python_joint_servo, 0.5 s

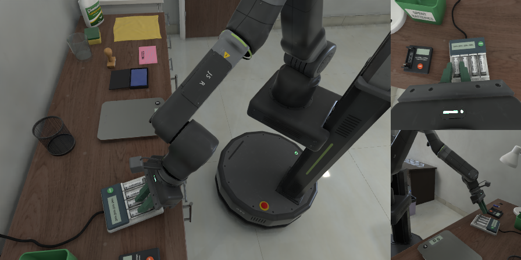R joints -80 48 73 152 -26 41, 171 671 870, 31 52 -80, 86 -51 0, 18. Torso joints 396. Camera -49 762 1436, 36 -49 -80, -79 -61 2
arm.servo_j([-1.389, 0.831, 1.278, 2.659, -0.462, 0.719])
arm.gripper.move(0.018)
torso.move(0.396)

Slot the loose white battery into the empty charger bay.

arm.servo_j([-1.418, 0.666, 1.372, 2.690, -0.537, 0.700])
